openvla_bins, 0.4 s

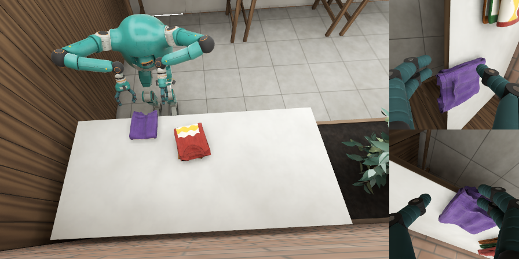R -452 -185 1303, 1 77 64, 85 -35 40, 72, tips 0 -45 145, 12 44 146, -12 44 147. L -198 -190 1287, 4 91 41, 1 41 -91, 69, tips 0 44 146, 12 -42 147, -12 -43 146. Base. Camera 1963, -4 -43 -90

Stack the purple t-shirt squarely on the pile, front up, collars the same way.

124 136 127 110 103 108 144 128 128 128 128 128 128 128 128 128 113 130 137 115 129 131 142 128 128 128 128 128 128 128 128 128 128 128 128
